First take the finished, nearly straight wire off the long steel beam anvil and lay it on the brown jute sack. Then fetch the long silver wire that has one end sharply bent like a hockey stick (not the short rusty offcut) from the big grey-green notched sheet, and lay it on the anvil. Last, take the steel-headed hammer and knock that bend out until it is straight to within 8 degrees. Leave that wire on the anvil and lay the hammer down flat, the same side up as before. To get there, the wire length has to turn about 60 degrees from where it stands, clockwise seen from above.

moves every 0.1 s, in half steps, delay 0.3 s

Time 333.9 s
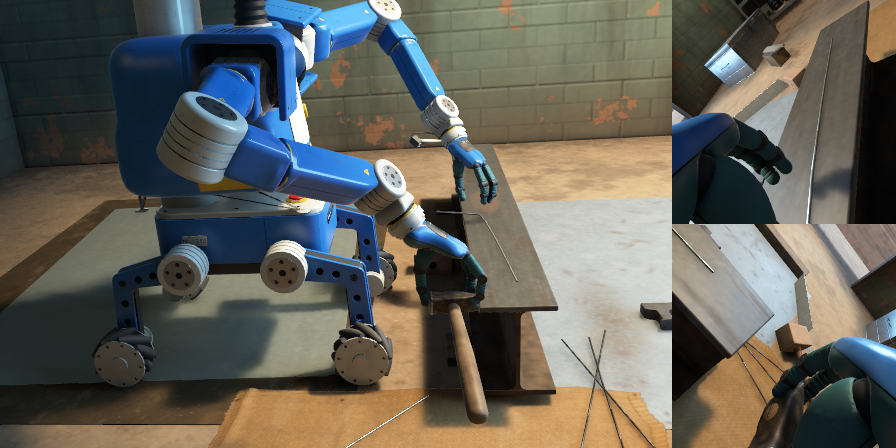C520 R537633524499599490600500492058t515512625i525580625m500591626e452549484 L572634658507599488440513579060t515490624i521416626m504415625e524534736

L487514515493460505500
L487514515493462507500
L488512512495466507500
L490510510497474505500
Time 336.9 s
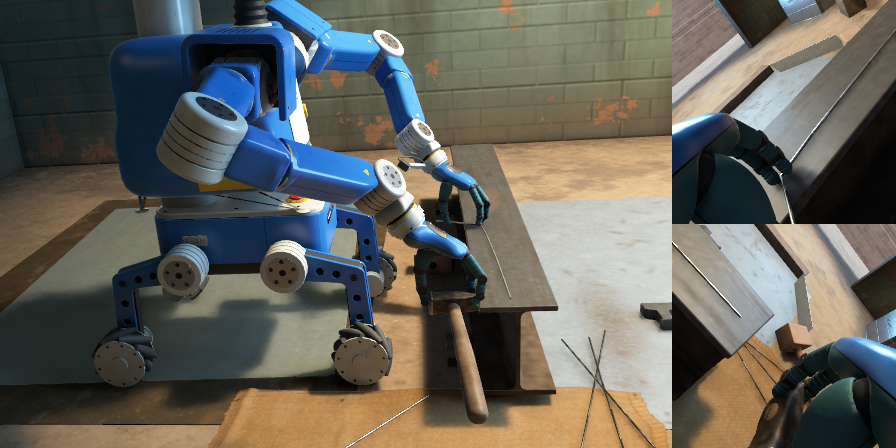C520 R537633524499599490600500492058t515512625i525580625m500591626e452549484 L564643642504599483410511541059t515490624i521416626m504416625e526557733

L491506432500506500500m501499501
L489506433
L490504437498506502500
L491504441
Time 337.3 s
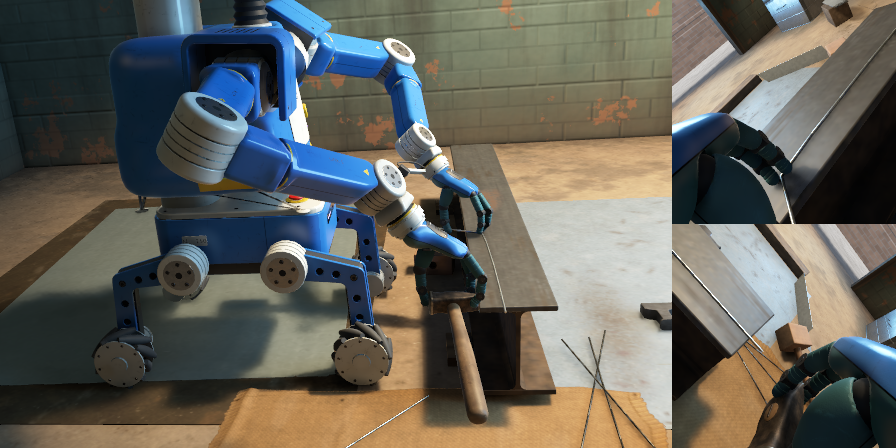C520 R537633524499599490600500492058t515512625i525580625m500591626e452549484 L562643629504599483411511545060t515490624i521416626m504416625e532562724

L491506443500506502500
L492506449
L493504452500504500500
L492504459498504502500
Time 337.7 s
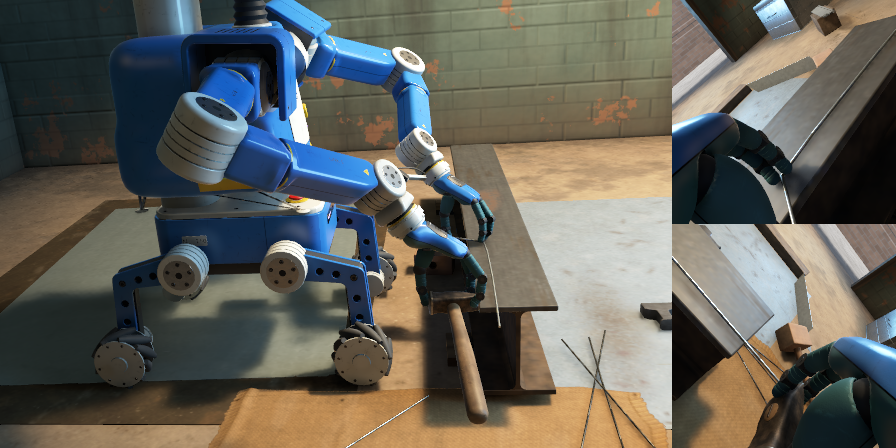C520 R537633524499599490600500492058t515512625i525580625m500591626e452549484 L561643617503599483413511548060t515490624i521416626m504416625e537567715

L494506467
L496506480
L496506491500502500500
hold
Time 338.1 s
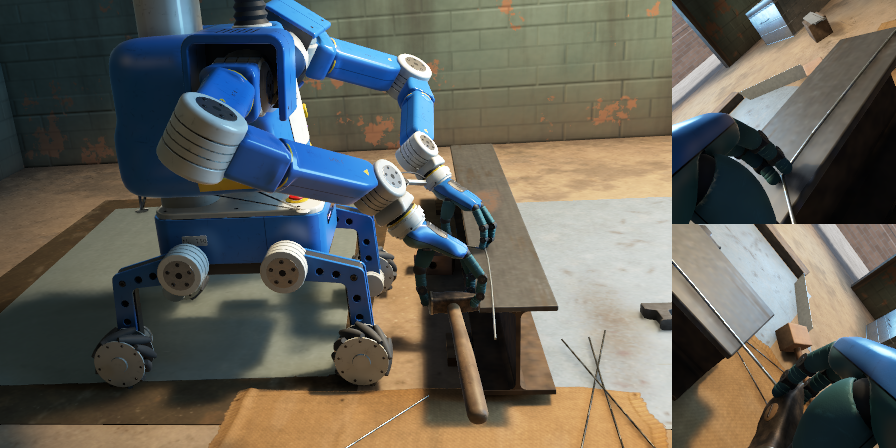C520 R537633524499599490600500492058t515512625i525580625m500591626e452549484 L559643608503599483414511550060t515490624i521416626m504415625e540570707

hold
hold
L498508502
L496514503
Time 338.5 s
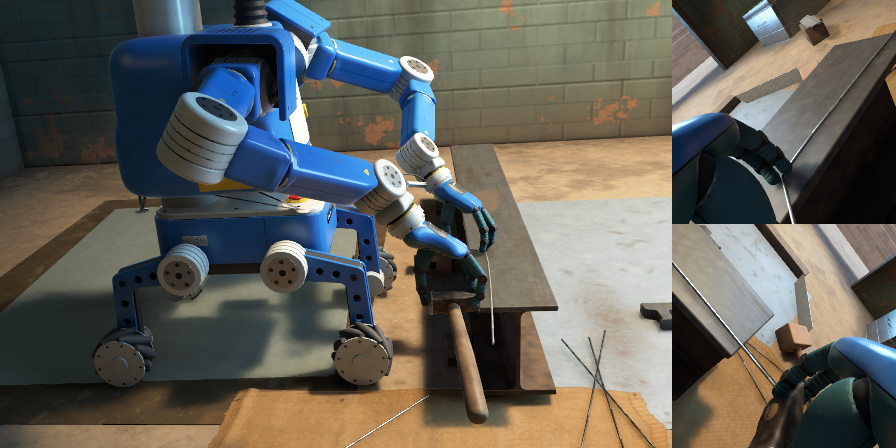C520 R537633524499599490600500492058t515512625i525580625m500591626e452549484 L559643605503599483414511550060t515490624i521416626m504416625e541571705

L494520503
L494524503
L494530503
L496534503m500500502
L495538505
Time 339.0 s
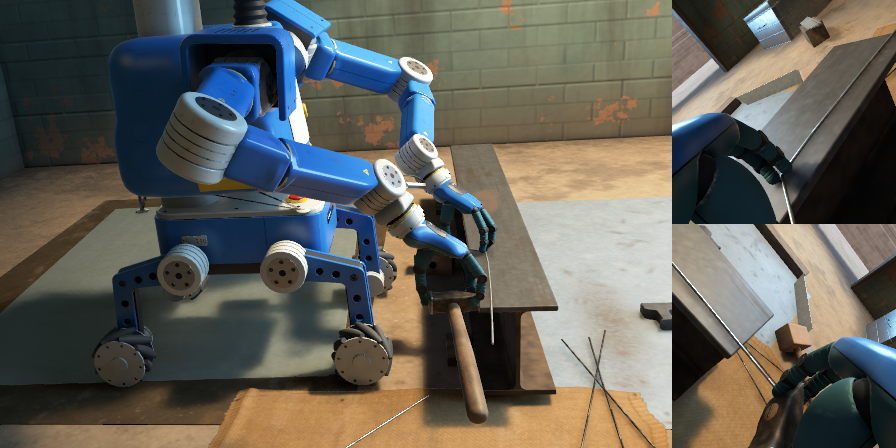C520 R537633524499599490600500492058t515512625i525580625m500591626e452549484 L559643605504598483415513551060t515490624i521416626m504415625e540572705

L495542505
L493544505m500499504
L493546505m500498505
L491546508m500497506
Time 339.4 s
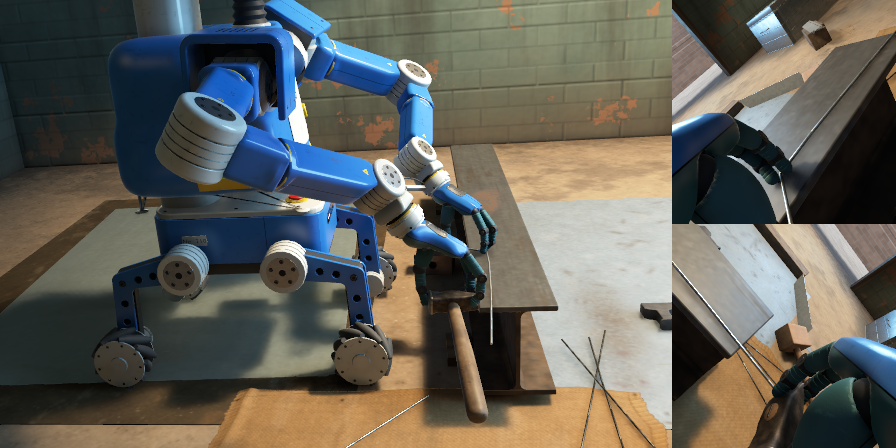C520 R537633524499599489600500492058t515512625i525580625m500591626e452549484 L559644604507598482415515551059t515491624i521416626m504416623e540573706

L491548508m500496506
L491550508m500495507
hold
Lm500494508
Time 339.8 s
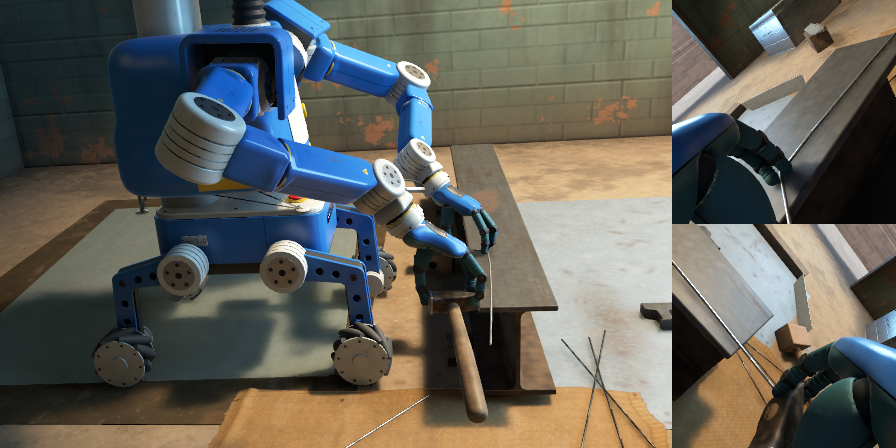C520 R537633524500599489600500492058t515512625i525580625m500591626e452550484 L560644604508598481415517551059t515491624i521416626m504418622e539574706

L489552508m500493508
Lm499492507
hold
Lm500491506
hold
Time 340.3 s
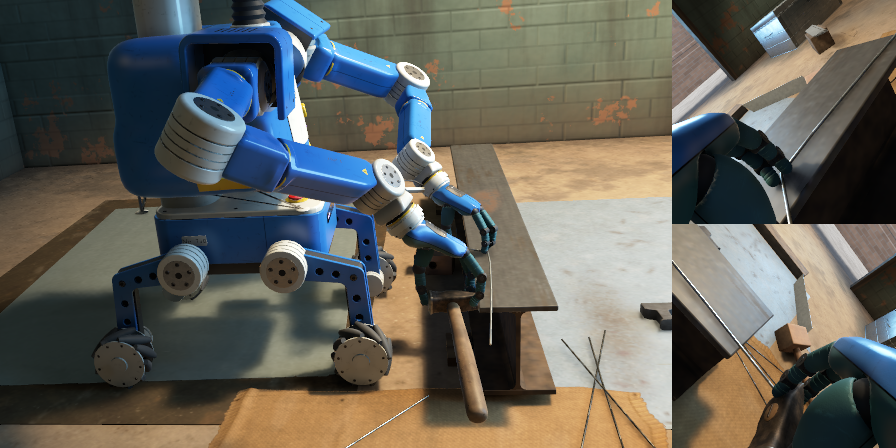C520 R537633524500599489600499492058t515512625i525580625m500591626e452550484 L560644604509598481415518550058t515491624i521416626m504419623e539575706

Lm500491506
R500500502 Lm500490506
R503504506498504502500
R504510509499510504500
R507514515500516508500 Lm500490506
R510518519500520508500
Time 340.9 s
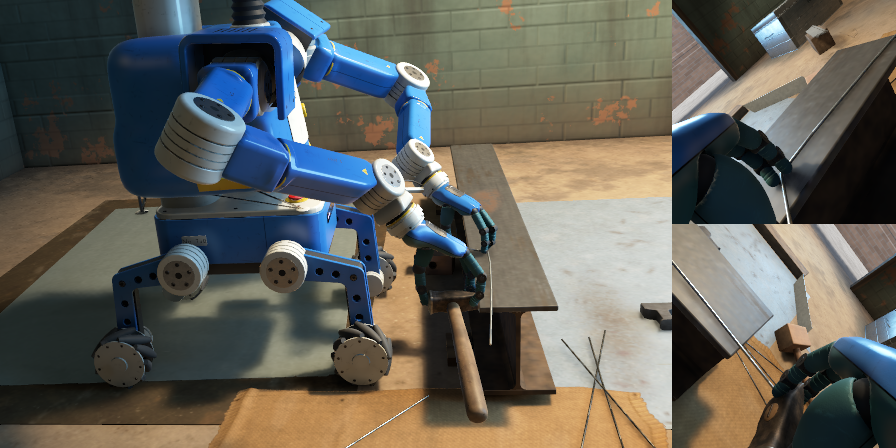C520 R537633524500599489600499492058t515512625i525580625m500591626e452550484 L560644604510598481416518550058t515491624i521416626m504418624e539575706

R511524514500514508500
R513530506 Lm500489506
R514532497498498502500
R514530497498496500500
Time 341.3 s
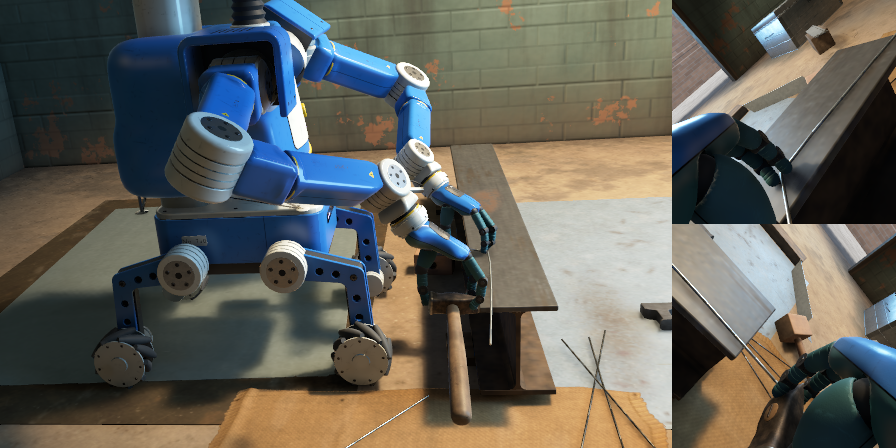C520 R538635526495599490598503482058t515512625i525580625m500591626e455558485 L560644604510598481415518550058t515491624i521416626m504418624e539575706

R507518497498496500500
R504508499 Lm500489506
hold
hold
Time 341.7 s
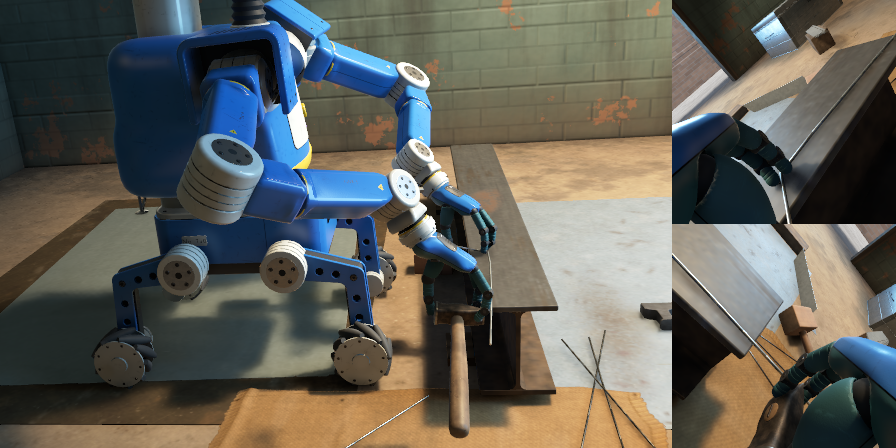C520 R540641526493599490598505481058t515513625i525580625m500591626e457565487 L560644604510598481415518550058t515491624i521416626m504418624e539575706

Lm500488506
hold
hold
R502502500
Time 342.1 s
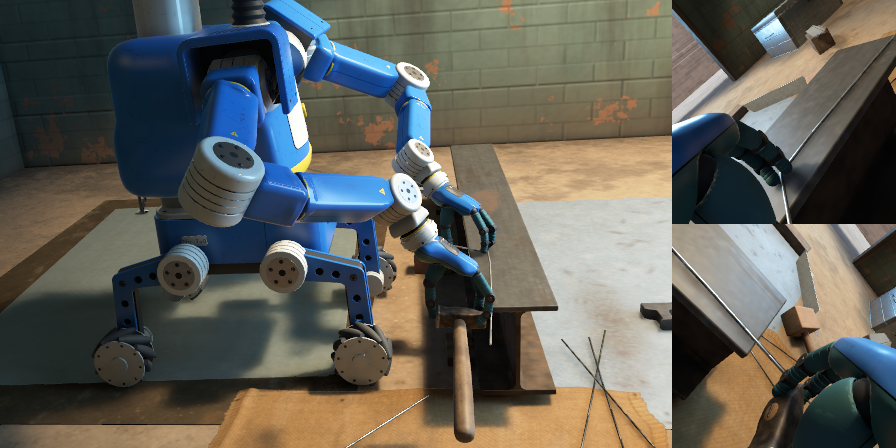C520 R540642526493599491598505482058t515513625i525580625m500591626e457566487 L560644604510598481415518550059t515491624i521416626m504418624e539575706

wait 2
R500502502
Lm500488506
hold
R511502496498498500500
R530506486498492500500 Lm500487506
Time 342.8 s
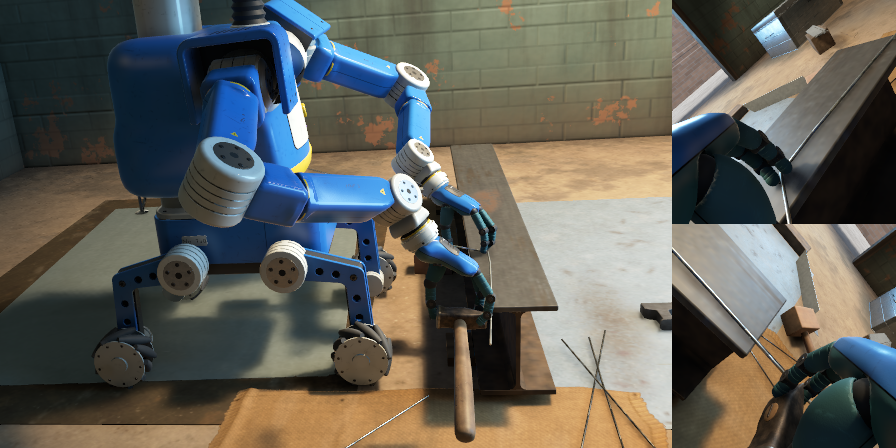C520 R540642526493599491598505482058t515513625i525580625m500591626e457566487 L560644604510598481415518550059t515491624i521416626m504418624e539575706

R547506479498486500500
R553504480498482500500
R556502485498480500500e535496500
R559502487500478500500
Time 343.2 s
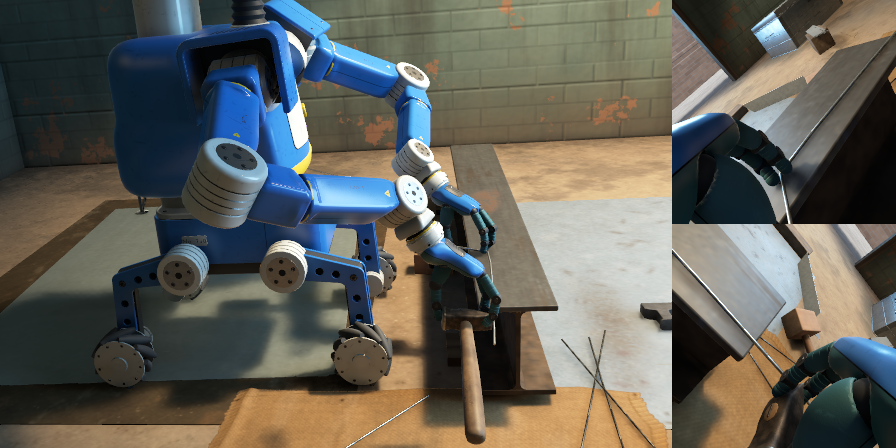C520 R544643525493599490599505485058t515513625i525580625m500591626e458566487 L560644604510598481415518550059t515491624i521416626m504418624e539575706

R559500489500478500500 Lt496500500m501487506
R557500491498480500500 Lt494501500
R554500494498480500500 Lt491501500
R548500495498482500500 Lt489502499m502487506
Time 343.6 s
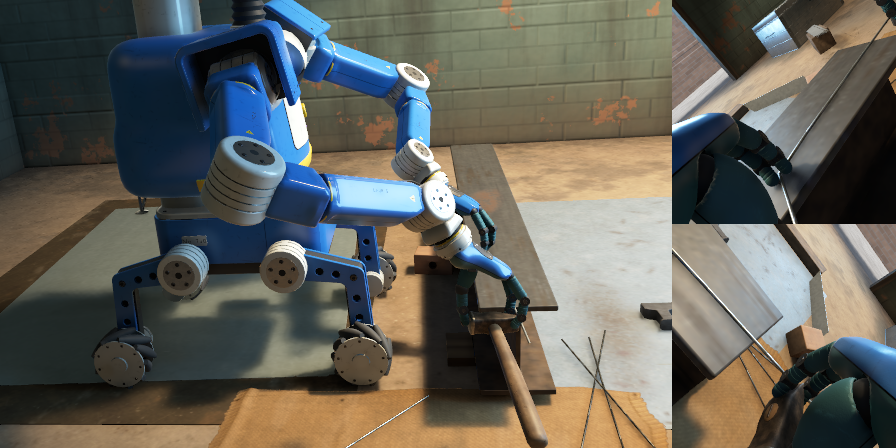C520 R555643522494599490600505498058t515512625i525580625m500591626e464566487 L559644604510598481415518550058t520490625i521416626m503417624e539575706

R536500497498488500500 Lt487502499m503487506
R520500500498494500500 Lt484502499
Lt483503499m504487506
Lt481504499
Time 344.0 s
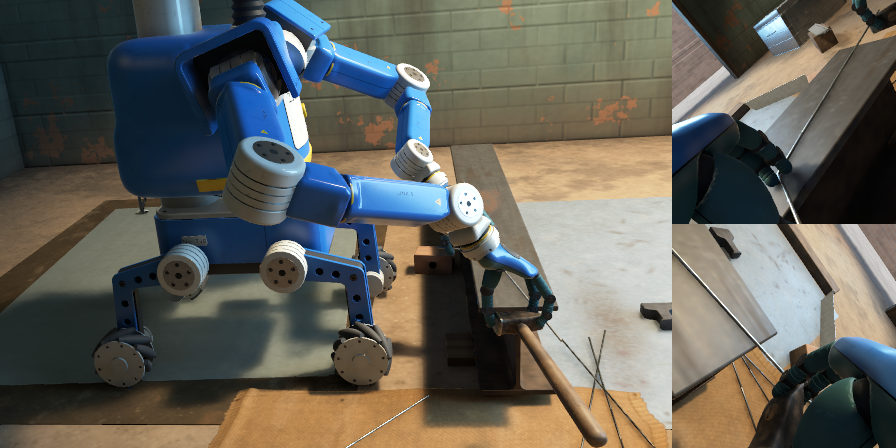C520 R564643520495599489599506511058t515512625i525580625m500590626e471567488 L559644604510598481414518548057t524489625i521416626m503417624e539576705

Lt479504498m505487506
R504502501 Lt477504498
R520502500500494498500 Lt476504497
R539502501500486498500 Lt475504497m506487506
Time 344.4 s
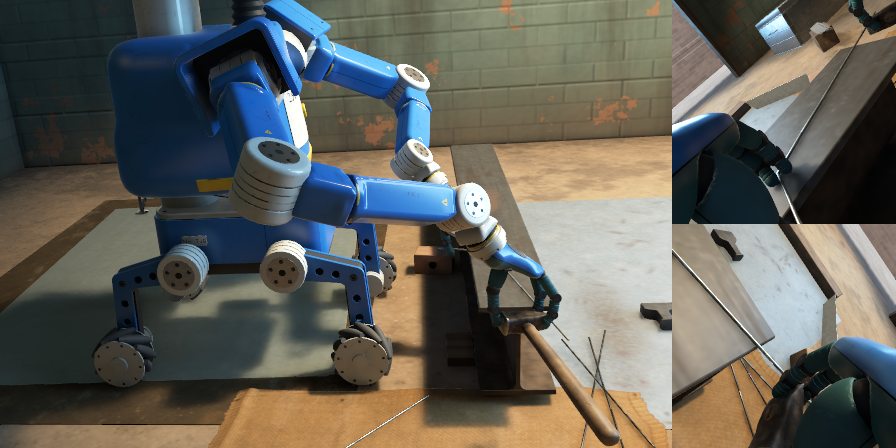C520 R566643520495599489599506513058t515512625i525580625m500590626e473567489 L559644604510598481414518548057t523489625i521416626m503417624e539576705

R555500502498480500500 Lt474504497
R562500505498478500500 Lt473505496m507487505
R567500508498476500500 Lt471505496
R567502510500476500500 Lt470505495
